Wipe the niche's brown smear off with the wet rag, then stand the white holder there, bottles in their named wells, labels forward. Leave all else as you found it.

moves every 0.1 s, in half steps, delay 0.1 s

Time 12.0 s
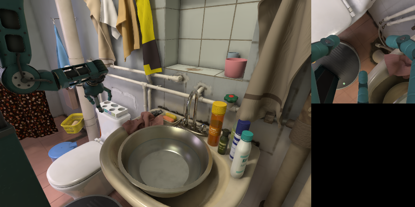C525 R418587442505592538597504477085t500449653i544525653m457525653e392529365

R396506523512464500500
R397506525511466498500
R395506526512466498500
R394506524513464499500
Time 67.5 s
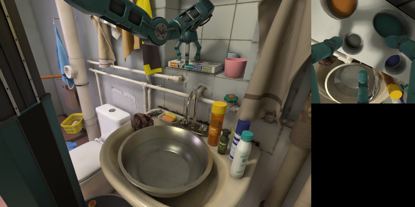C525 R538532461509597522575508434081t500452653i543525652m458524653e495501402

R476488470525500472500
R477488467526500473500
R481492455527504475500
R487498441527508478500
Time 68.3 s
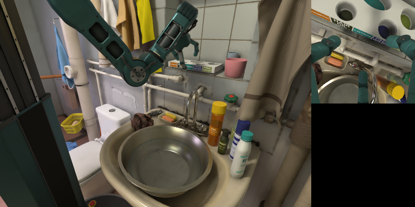C525 R534530439539579548569509428083t500450653i544525652m457525653e478530380

R536538401503528521500
R535536399503530521500
R533534400504530523500
R533534405504530523500
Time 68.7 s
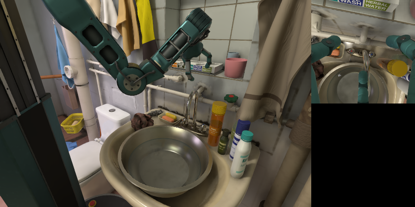C525 R541538417536583543550521416083t500450653i544525652m457525653e477533369

R532532410505532520500
R530532416506532519500
R526530421507532521500
R526530425507530521500
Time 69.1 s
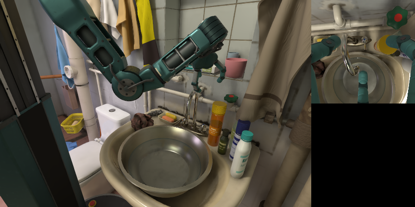C525 R547545398531587539526532409083t500450653i544525652m457525653e477533360

R529534437506530519500
R529542451504528516500
R528544480503518510500
R524540505502508503500
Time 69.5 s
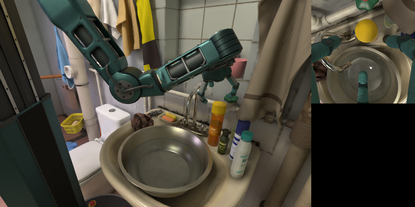C525 R554554384526589537499539408083t500451653i544525652m457525653e477533354

R512526514
hold
hold
hold
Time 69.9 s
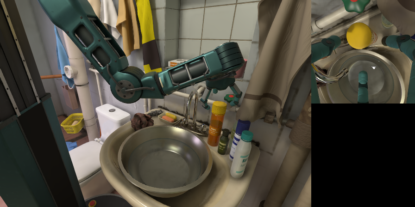C525 R556559385526589538497540408083t500450653i544525652m457525653e478533355

R507514508
R514530520
R518542527498500501500
R519544529
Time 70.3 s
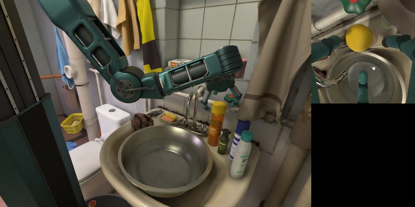C525 R558562387526589538497540408083t500450653i544525652m457525653e478532356

R517538525500502500500
R514528520
R508514509
R502504503500500500500
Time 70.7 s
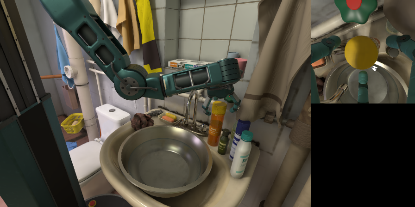C525 R561570392526589537496539408083t500450653i544525652m457525653e480531358

R500500500
hold
Rt500503500i498499500m502499500
Rt500509500i493496500m507496500
Rt500512500i490494500m510494500
Rt500513500i490494500m510494500
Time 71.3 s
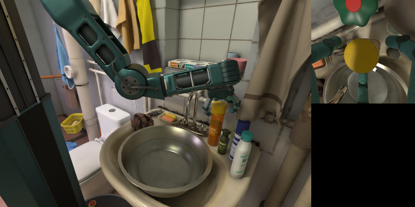C525 R562570393526589537496539408074t500456653i540523652m461523653e480531358

Rt500511500i490494500m511494500
Rt500506500i491495500m505497500
Rt500502500i496497500m505497500
Rt500505498i497498498m504497498
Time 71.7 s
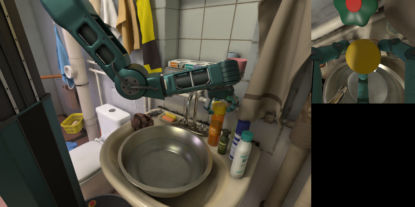C525 R561570393526589537496539408054t500466653i531518653m469518653e480531358

Rt500510497i492495497m510494497
Rt500513495i486492494m515491494
Ri485492495
hold
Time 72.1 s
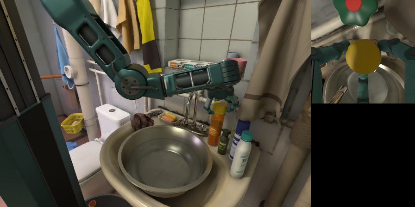C525 R561570393526589537496539408051t500468652i531518652m470517652e480531358

hold
R495476503
R485450506500500500500
R470424512498500501500
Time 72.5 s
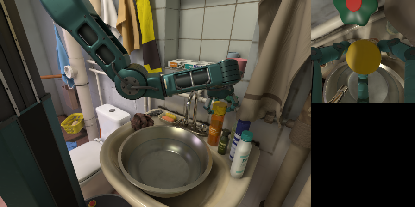C525 R561569393526589537496539408051t500469652i530518652m470517652e480531358

R459410517497500502500
R459400521497500502500
R467398523
R483394526
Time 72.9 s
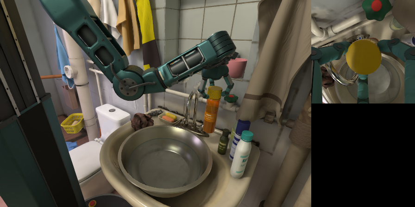C525 R554551396525590535496537407051t500469652i530518652m470517652e478532360

R494392526502498499500
R501392525503498498500
R502392527505500497500
R502394527
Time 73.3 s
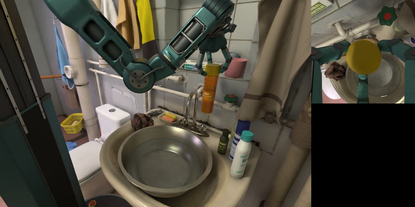C525 R552529402526590535496538407051t500469652i530518652m470517652e486527363

R500392528503500498500
R498394533503500498500
R494398542503498498500
R487408554
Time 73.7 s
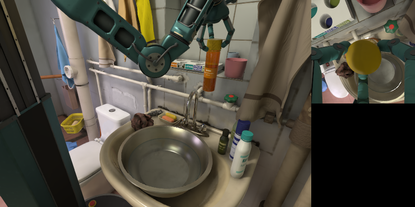C525 R552507408527589537496540408051t500469652i530518652m470517652e497516367

R478418566502500499500
R470434580
R461448589500500500500
R455466595498500501500
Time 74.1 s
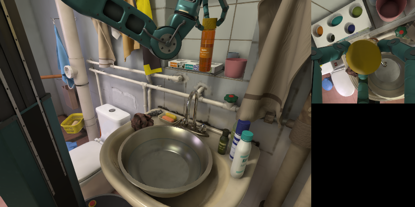C525 R548490421528588539497541409051t500469652i530518652m470517652e503505377

R454478596497500502500
R452486597497500502500
R452488597497500502500t500510497i485492495m515493495
R454490598498498504500i485492495m515493495
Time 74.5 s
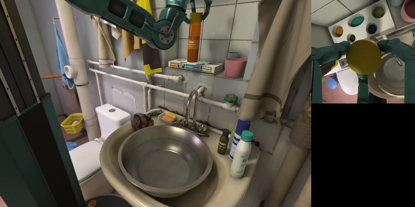C525 R538485442526589536496539408051t500469652i530518652m470517652e500501394

R462492598i485493495m515493495
R478498598498500501500i485493495m515493495
R493504596i485493495m515493495
R508508590500500500500i485493495m515493495
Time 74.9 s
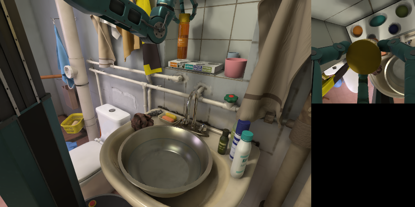C525 R531484463524591535496536407051t500469652i530518652m470517652e493497408

R517512582i485493495m515493495
R519510565i485493495m515493495
R513506548i485493495m515493495
R508500523i485493495m515493495
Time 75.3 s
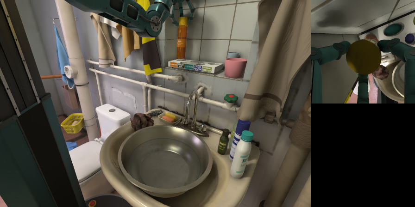C525 R534486482523591534496536407051t500469652i530518652m470517652e489491417

R503498505i485493495m515493495
Ri485493495m515493495
Ri485493495m515493495
Ri485493495m515493495
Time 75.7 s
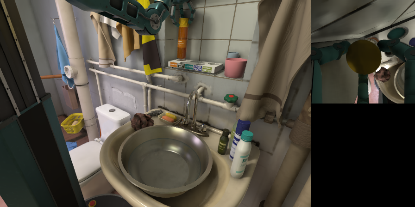C525 R534487484524591534496536407051t500469652i530518652m470517652e489490417

Ri485493495m515494495
Ri485493495m515494495
R498502501i485493495m516494495
R498514504498500501500i485493495m516494495
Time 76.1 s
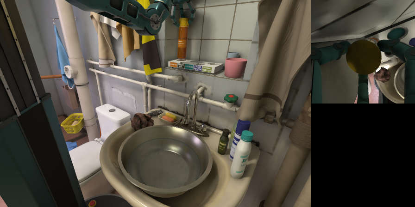C525 R534487484524591534496536407051t500469652i530518652m470517652e489490417

R498524504i485493495m516494495
R498528501i485493495m516494495
R497528499i484493495m516494495
R499526498i484493495m516494495
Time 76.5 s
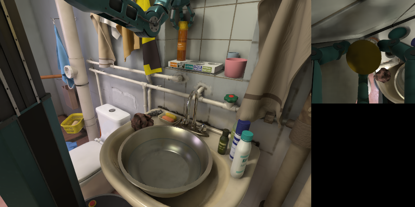C525 R534491485523591534496535407051t500469652i530518652m470517652e488493417

R499520498i484493495m516494495
Ri484493495m516494495
R499500498i484493495m516494495
Ri484493495m516494495
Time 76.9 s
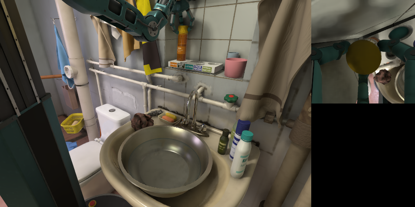C525 R534496485523591534496536407051t500469652i530518652m470517652e487496416

Ri484493495m516494495
R499500498t500506499i491496498m509497498
Rt500501500i499500500m501500500
Rt500499500i501500500m499500500
Rt500499500i501501500m499501500
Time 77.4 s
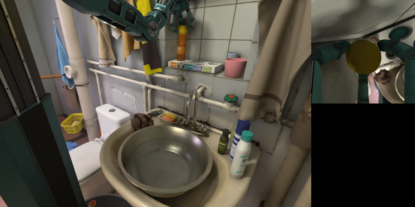C525 R534496485523591534496536407052t500468653i531518652m470517653e487496416

Rt500498500i501501500m498501500
Rt500498500i502501500
Rt500490500i507504500m494504500
Rt500488500i508505500m492505500
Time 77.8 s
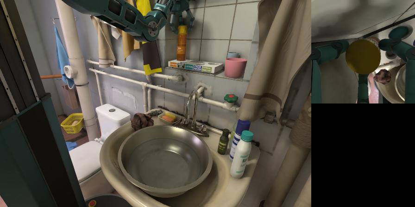C525 R534496484523591534496536407060t500463653i534520653m467519653e487496416

Rt500491500i506503500
R500500500
hold
hold
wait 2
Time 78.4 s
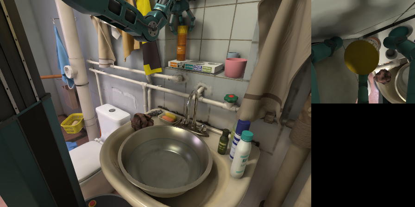C525 R534496485523591534496536407075t500454653i540523652m460523653e487496416

R492478486t500504500i496498500m504498500
R480458470t500504499i495497499m505497499
R473444449501500497500t500502500i498499500m502499500
R472446431500500493500t500503500i497498500m503498500
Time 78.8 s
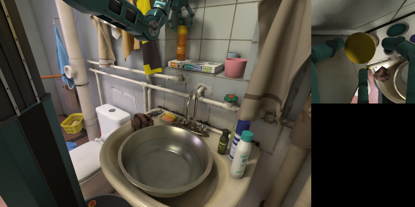C525 R531490480524591534496536407068t500457652i536521652m463521652e487496416

R487478413503500482500t500501500i500500501m501500500
R504520403506498474500
R517548400506498471500i501500500
R521558400506498471500
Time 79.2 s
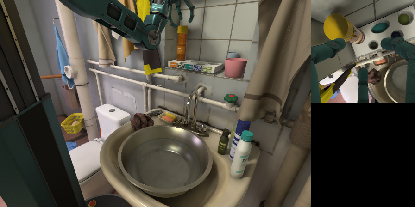C525 R530488462537585537502539408066t500459652i536521653m465520652e488503409

R522560402505498469500
R522558402505498469500
R520558403507498468500
R520558403507498468500
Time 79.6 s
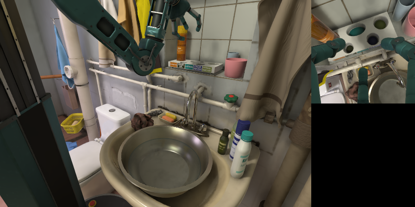C525 R536501439556571543514542411066t500459652i536521652m464521652e480527385

R520558403505498469500
R521558405505498469500
R521558405507498468500
R521558405507498468500
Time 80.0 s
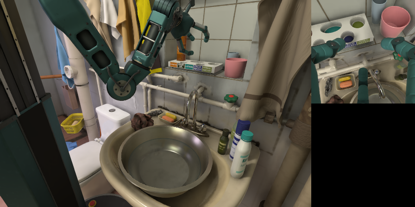C525 R540512421568556546524542413066t500459652i536521652m464521652e468538371

R523558404505498472500
R523558404499498475500
R524558405495496480500
R524556405491496484500
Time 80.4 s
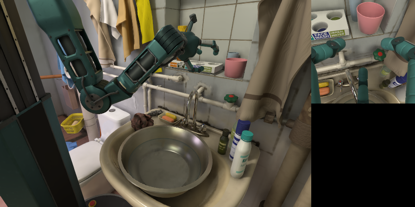C525 R544524401577541549534539414066t500459652i536521652m464521652e452544361

R524554405484498488500
R522554406478498494500
R522554406471498503500
R522552406467498507500
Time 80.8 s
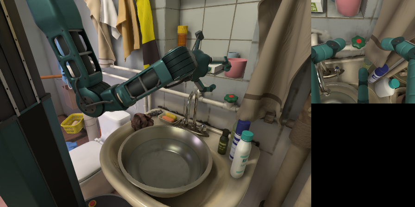C525 R549535381579541546539526412066t500459652i536521652m464521652e452544356

R522550409465498511500
R521550412463500512500
R522548414463500512500
R520548415462500515500
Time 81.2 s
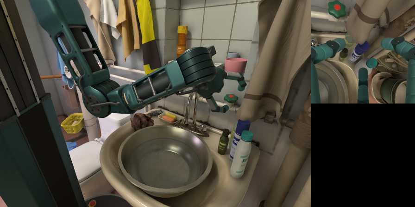C525 R554547361575557535539506408066t500459652i536521652m464521652e460540349

R521550421464498518500
R525552431470498520500
R529550458480498525500
R529544483489500529500
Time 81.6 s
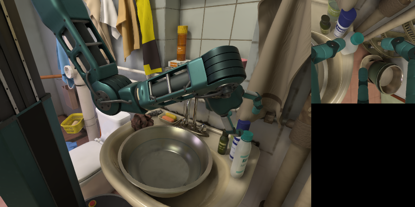C525 R559559344564574521541490410066t500459652i536521652m464521652e472534342

R524532502497500527500
R516520507502500520500
R507510508502500511500
hold
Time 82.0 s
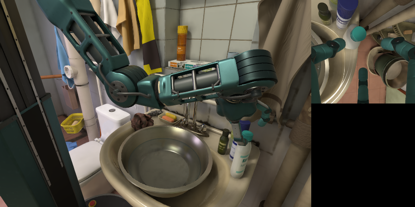C525 R562565345552583521543496410066t500459652i536521652m464521652e480529341

hold
hold
R507508505501500506500t500502500i498499500m502499500
R515518510503500514500i497498500m503498500
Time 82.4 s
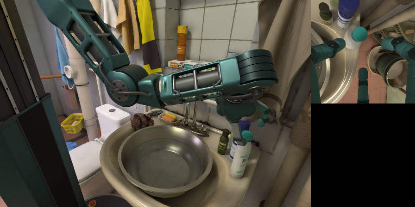C525 R562565345551583520543496410066t500459652i536521652m464521652e480529341

R521524513502500520500t500506499i492495498m508496498
R522526515503500521500t500501500i499499500m501500500
R521528516503500521500t500505499i494497499m505497499
R520528514503502521500t500499501i502501501m498501501
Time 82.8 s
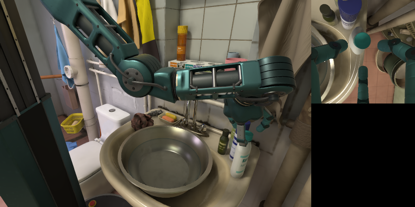C525 R566570348539589523543504410057t500462652i531518652m469518652e488522341

R521528516503500517500m498501501
R521526516502500511500
R510518510
hold
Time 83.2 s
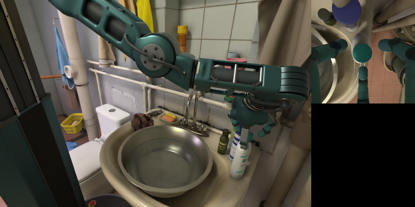C525 R570576351530593524542510410059t500462653i532519652m468519653e498510340

hold
hold
hold
Rt500503500i498499500m503498500
